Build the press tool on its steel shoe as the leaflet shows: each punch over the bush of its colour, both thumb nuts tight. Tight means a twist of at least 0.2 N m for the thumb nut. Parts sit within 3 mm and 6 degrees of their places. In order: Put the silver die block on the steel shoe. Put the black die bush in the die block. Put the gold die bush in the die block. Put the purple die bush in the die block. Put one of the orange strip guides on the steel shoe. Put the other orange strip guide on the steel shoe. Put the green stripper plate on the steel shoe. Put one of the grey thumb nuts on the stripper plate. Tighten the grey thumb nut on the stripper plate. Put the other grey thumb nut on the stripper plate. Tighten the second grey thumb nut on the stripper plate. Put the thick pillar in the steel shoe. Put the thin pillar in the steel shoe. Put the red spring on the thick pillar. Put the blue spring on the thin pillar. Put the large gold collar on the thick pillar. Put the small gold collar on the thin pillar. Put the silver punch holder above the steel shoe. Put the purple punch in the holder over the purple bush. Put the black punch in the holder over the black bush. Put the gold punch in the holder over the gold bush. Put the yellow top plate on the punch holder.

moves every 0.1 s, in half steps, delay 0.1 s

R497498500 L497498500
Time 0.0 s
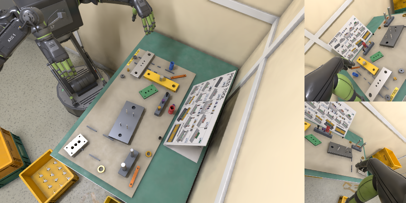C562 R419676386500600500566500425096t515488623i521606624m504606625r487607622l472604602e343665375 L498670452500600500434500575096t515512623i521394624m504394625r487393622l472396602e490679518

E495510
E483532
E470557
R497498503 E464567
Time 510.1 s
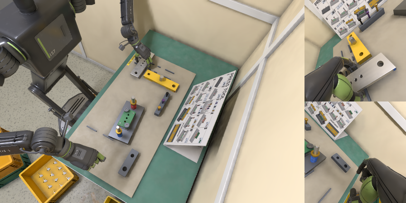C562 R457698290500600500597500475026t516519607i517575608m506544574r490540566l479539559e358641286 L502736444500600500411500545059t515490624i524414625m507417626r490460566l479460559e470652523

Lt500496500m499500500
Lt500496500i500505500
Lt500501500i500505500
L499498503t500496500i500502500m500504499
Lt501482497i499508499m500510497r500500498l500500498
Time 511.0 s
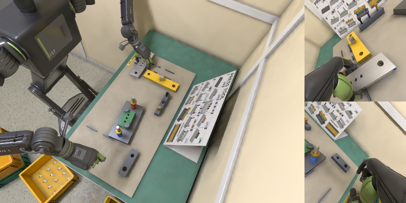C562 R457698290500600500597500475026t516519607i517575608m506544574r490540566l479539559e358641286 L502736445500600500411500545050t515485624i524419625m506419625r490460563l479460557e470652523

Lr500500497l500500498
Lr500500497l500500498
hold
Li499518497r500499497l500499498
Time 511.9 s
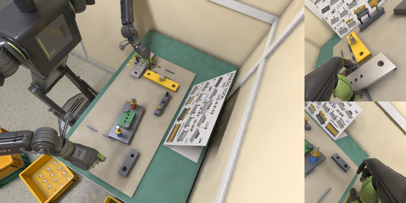C562 R457698290500600500597500475026t516519607i517575608m506544574r490540566l479539559e358641286 L502736445500600500411500545050t515485624i524420625m507420625r490459557l478459552e470652523

L498482501r500498499l500500499
L498480501
L498482501
L500482500
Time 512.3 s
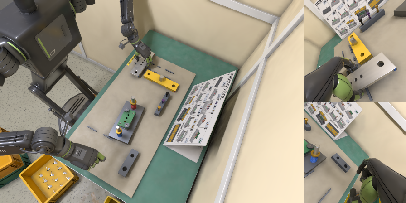C562 R457698290500600500597500475026t516519607i517575608m506544574r490540566l479539559e358641286 L502734445500600500411500545050t515485624i524420625m507420625r490457556l478458551e469651524

L500484500
L497490499
hold
hold
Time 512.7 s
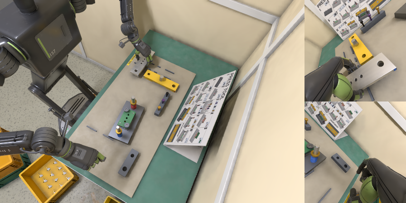C562 R457698290500600500597500475026t516519607i517575608m506544574r490540566l479539559e358641286 L503732445500600500411500545050t515485624i524420625m507420625r490457556l478458551e468651525

hold
L498480501
L499462498t504465490
L499446498
L498436496
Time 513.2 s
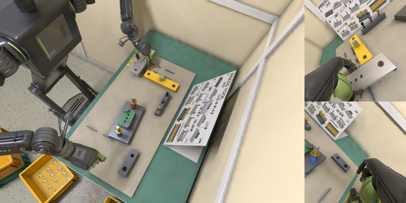C562 R457698290500600500597500475026t516519607i517575608m506544574r490540566l479539559e358641286 L503728445500600500411500545050t515485624i524420625m507420625r490457556l478458551e467650526

L500434491
L501434484500498500500
L500436473
L499438462500498500500e534480474
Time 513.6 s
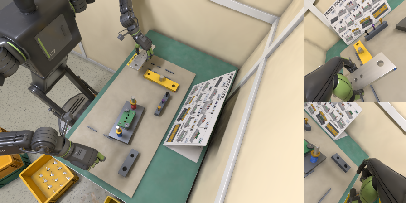C562 R457698290500600500597500475026t516519607i517575608m506544574r490540566l479539559e358641286 L503715443500600500411500545049t515485624i524420625m507420625r490457556l478458551e465648527

L500444455e543474465
L498450452500498500500
L493460450500498500500
L491470451500498500500
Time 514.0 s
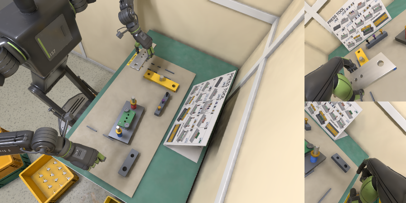C562 R457698290500600500597500475026t516519607i517575608m506544574r490540566l479539559e358641286 L503703433500600500410500543049t516485624i524420625m507420625r490457556l478458551e473643520

L492476448500498500500
L492478444
L491480437500498500500
L490482434e543478425
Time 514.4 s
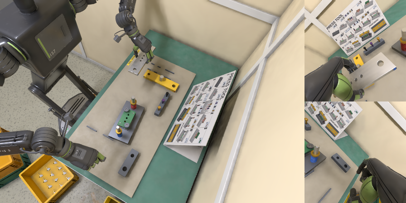C562 R457698290500600500597500475026t516519607i517575608m506544574r490540566l479539559e358641286 L502699421500600500409500542049t516485624i524420625m507420625r490457556l478458551e483639508

Re503494501 L487484433499498498500e540478422
L485486434e533482421
L485486434e528486421
L486488436500498500500e524490421
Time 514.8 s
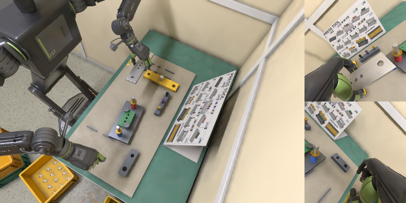C562 R457698290500600500597500475026t516519607i517575608m506544574r490540566l479539559e358641286 L499696406500600500409500541049t516484624i524420625m507420625r490457556l478458551e492635491

L487492437e520492423
L486498440498498501500e515496426
L486498440498498501500e510496426
L484498441500496500500e508498425
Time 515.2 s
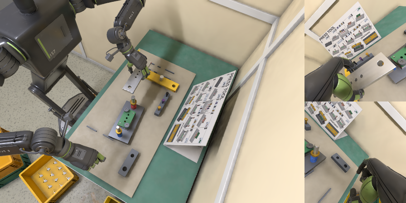C562 R457698290500600500597500475026t516519607i517575608m506544574r490540566l479539559e357640286 L497695392500600500408500540049t516484624i524420625m507420625r490457556l478458551e496633474

L484496441e503500425
L483498439499498498500e500500427
L485498438e496502428
L485498438498498501500e492502430
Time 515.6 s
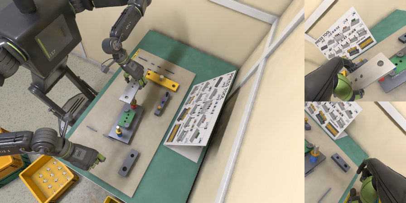C562 R457698290500600500597500475026t516519607i517575608m506544574r490540566l479539559e357641286 L493696377500600501407500537049t516484624i524420625m507420625r490457556l478458551e497633458

L483498439498496501500
L481498443
L481500443500498500500
L483502444500498500500
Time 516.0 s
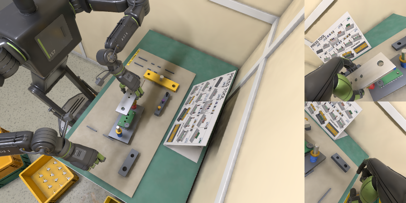C562 R457698290500600500597500475026t516519607i517575608m506544574r490540566l479539559e357641286 L490697363499600501407499536049t516484624i524420625m507420625r490457556l478458551e495634443

L483506444499498498500
L484508445e478508442
L488508457e480506454
L492506470e486508467
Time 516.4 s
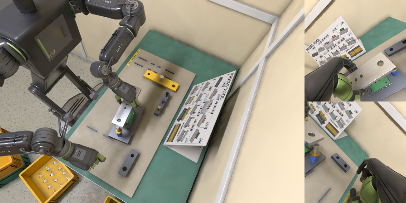C562 R457698290500600500597500475026t516519607i517575608m506544574r490540566l479539559e358640286 L486699350500600501406499534049t516484624i524420625m507420625r490457556l478458551e491637430

L496500487e493506481
Le496500493
hold
hold
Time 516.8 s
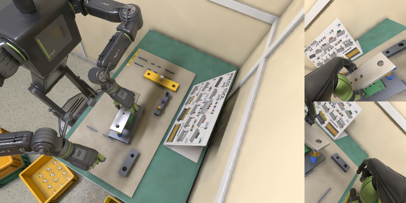C562 R457698290500600500597500475026t516519607i517575608m506544574r490540566l479539559e358641286 L486700346500600501406500534049t516484624i524420625m507420625r490457556l478458551e489637425

hold
hold
L497498504
L498500505
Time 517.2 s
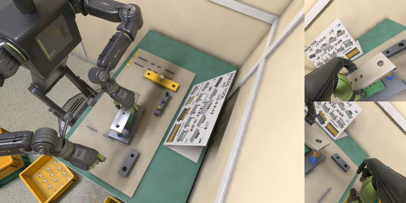C562 R457698290500600500597500475026t516519607i517575608m506544574r490540566l479539559e358641286 L486700346500600501406500534049t516484624i524420625m507420625r490457556l478458551e489637426

L498502505
L499502503
L499500503
hold
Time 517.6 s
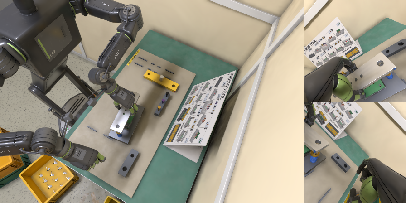C562 R457698290500600500597500475026t516519607i517575608m506544574r490540566l479539559e358641286 L485702346500600501406500534049t516484624i524420625m507420625r490457556l478458551e489638426

hold
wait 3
L498494505
hold
hold
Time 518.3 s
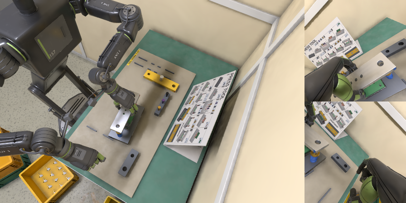C562 R457698290500600500597500475026t516519607i517575608m506544574r490540566l479539559e358641286 L485702346500600501406500534049t516484624i524420625m507420625r490457556l478458551e489638426

L499494503
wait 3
L497496504
L496498502
hold
L499498503
L500498504
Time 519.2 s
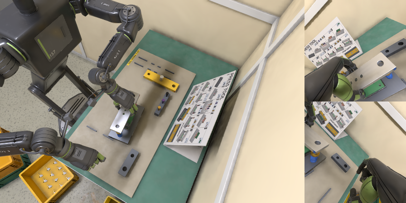C562 R457698290500600500597500475026t516519607i517575608m506544574r490540566l479539559e358641286 L485702346500600501406500534049t516484624i524420625m507420625r490457556l478458551e489639425

L499500503
hold
L497498504
hold
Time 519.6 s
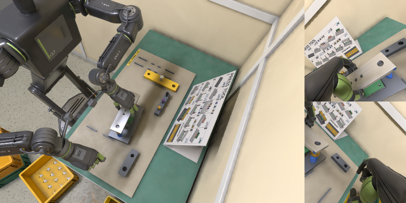C562 R457698290500600500597500475026t516519607i517575608m506544574r490540566l479539559e358641286 L485703346500600501406500534049t516484624i524420625m507420625r490457556l478458551e489639425

L499496503
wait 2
L499496503
L499498503
L499502503
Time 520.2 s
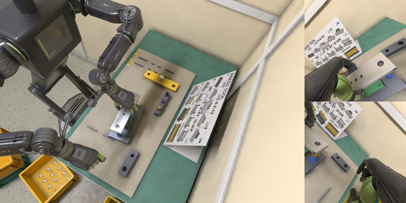C562 R457698290500600500597500475026t516519607i517575608m506544574r490540566l479539559e358641286 L485703346500600501406500534049t516484624i524420625m507420625r490457556l478458551e489639425

L499502503
L499502503
L499502503
L499504503
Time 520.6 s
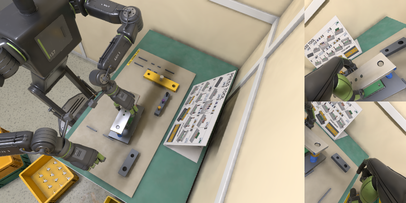C562 R457698290500600500597500475026t516519607i517575608m506544574r490540566l479539559e358641286 L485705346500600501406500534049t516484624i524420625m507420625r490457556l478458551e489640425

L497504504
L497502504
hold
L499496503
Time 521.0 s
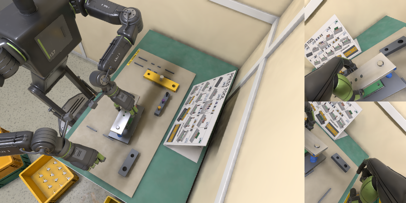C562 R457698290500600500597500475026t516519607i517575608m506544574r490540566l479539559e358641286 L485707346500600501406500534049t516484624i524420625m507420625r490457556l478458551e489641425

hold
hold
L500498504
L500500504
L500502504498500501500
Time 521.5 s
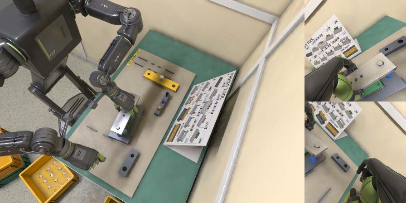C562 R457698290500600500597500475026t516519607i517575608m506544574r490540566l479539559e358641286 L485707346500600501406500534049t516484624i524420625m507420625r490457556l478458551e489642425

L500504504
L498506505
L498506505
L497506504
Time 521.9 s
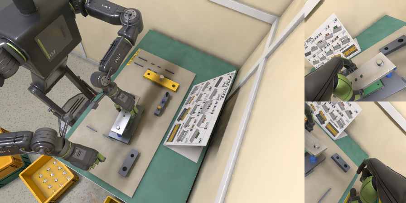C562 R457698290500600500597500475026t516519607i517575608m506544574r490540566l479539559e358641286 L485709346500600500406500534049t516484624i524420625m507420625r490457556l478458551e489643425

L499506503
L499504503
L499504503
L499506503
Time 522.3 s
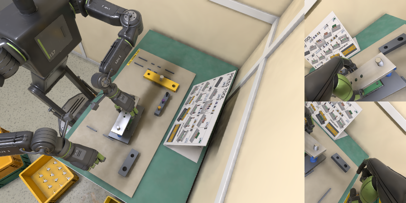C562 R457698290500600500597500475026t516519607i517575608m506544574r490540566l479539559e358641286 L485711346500600500406499534049t516484624i524420625m507420625r490457556l478458551e489644425

L497506504e497500495
L497504504
L497504504
L497504504
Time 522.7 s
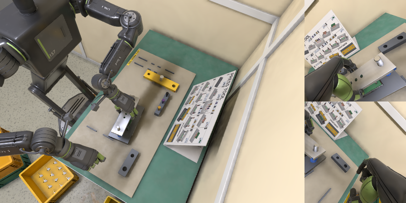C562 R457698290500600500597500475026t516519607i517575608m506544574r490540566l479539559e358640286 L485713346500600500406500534049t516484624i524420625m507420625r490457556l478458551e489645425

L499500503
hold
hold
L499502503
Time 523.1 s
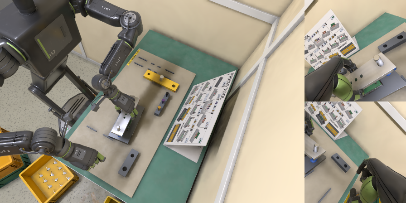C562 R457698290500600500597500475026t516519607i517575608m506544574r490540566l479539559e358640286 L485714346500600500406500534049t516484624i524420625m507420625r490457556l478458551e489645425

L499504503
L497506504
hold
L500506504
hold
hold
L500504504
L500500504
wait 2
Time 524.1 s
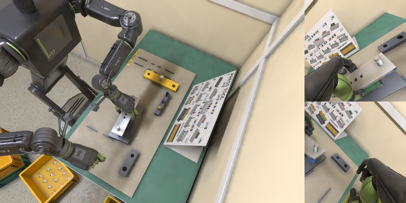C562 R457698290500600500597500475026t516519607i517575608m506544574r490540566l479539559e358640286 L485714346500600500406500534049t516484624i524420625m507420625r490457556l478458551e489646425

hold
Lt501482497i499509499m499509499
Lt500501500i500501500m500501500
Lt500502500i500498500m500498500
Lt500503500i500496500m500496500
Lt500511500i500490500m500490500r500501502l500501501
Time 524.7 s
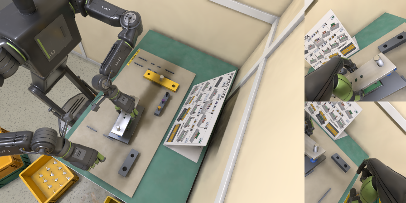C562 R457698290500600500597500475026t516519607i517575608m506544574r490540566l479539559e358640286 L486714346500600500406500534053t516487624i524419625m507419625r490457556l478458551e489646425

Lt500512500i500490500m500490500r500504504l501503503
Lt500507500i500496500m500496500r500501505l501502505
L499496503t499500500r500501503
Li499502500r500499504l500500502
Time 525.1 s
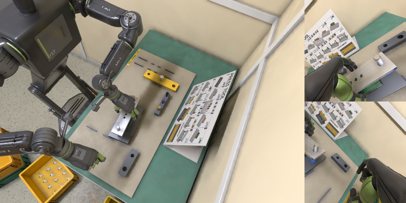C562 R457698290500600500597500475026t516519607i517575608m506544574r490540566l479539559e358640286 L485715346500600500406500534074t515498625i524409625m507409625r490460560l479461554e489646425

Lm500501500l500500502
L499494503t500499500r500499503
L499480503r500500502l500500502
L500462504
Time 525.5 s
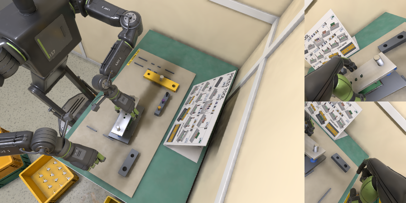C562 R457698290500600500597500475026t516519607i517575608m506544574r490540566l479539559e358640286 L485714346500600500406500534070t515496625i523411625m507410626r490459564l478461557e489646425

L501446506r500501501l500500502
L508440507500502500500r500501501e503464510
L529444514500504500500e508464525
L552452524500506500500
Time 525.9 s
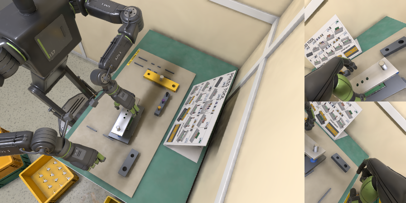C562 R457698290500600500597500475026t516519607i517575608m506544574r490540566l479539559e358640286 L486704347500600500406500535070t515496625i523411625m507410626r490459565l478461559e490640427

L565470533500506500500
L570486537500504500500
L567498541500504500500
L563504542499504498500e515502548
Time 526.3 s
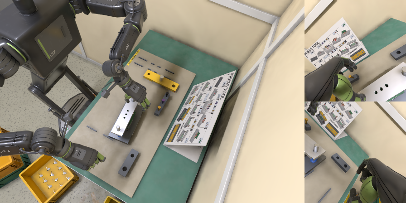C562 R457698290500600500597500475026t516519607i517575608m506544574r490540566l479539559e358641286 L500697353500600500408499539070t515496625i523411625m507410626r490460566l478461559e494636437

L564508544499504498500e513504549
L565510546e512508547
L561516546500502500500
L557518543500504500500
